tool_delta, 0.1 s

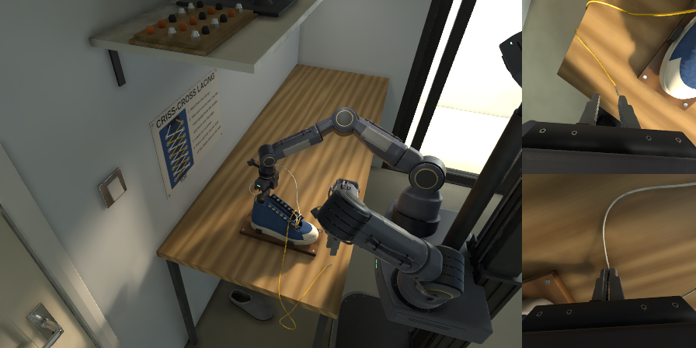R 28 1024 1045, 0 100 0, 59 0 81, 3. L 244 946 718, -11 96 -26, -13 24 96, 30. Base. Camera 1047, 0 65 76, 100 0 0

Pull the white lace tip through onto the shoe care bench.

R494500470501501506501 L524499500495499514500 B500500500
